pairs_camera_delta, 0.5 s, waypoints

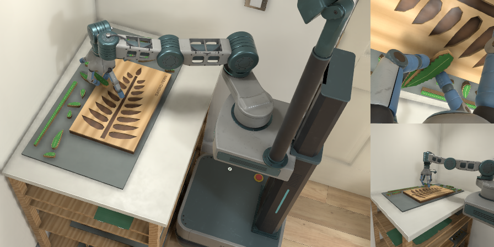R -331 -176 1843, -12 55 82, -68 56 -48, 21, tips 0 -19 158, 116 0 145, 0 21 158, -117 0 145. Base. Camera 1491, 8 -58 -81

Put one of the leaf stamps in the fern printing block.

position x=-10 y=+116 z=-82 rotation rx=+0.1 ry=-6.5 rz=-8.2 grip=-15 thumb thumb_x=+0 thumb_y=+5 thumb_z=-2 index index_x=+0 index_y=+0 index_z=-1 middle middle_x=+0 middle_y=-7 middle_z=-3 ring ring_x=-1 ring_y=+0 ring_z=-1 | base forward=+0 left=+0 turn_left=+0.0
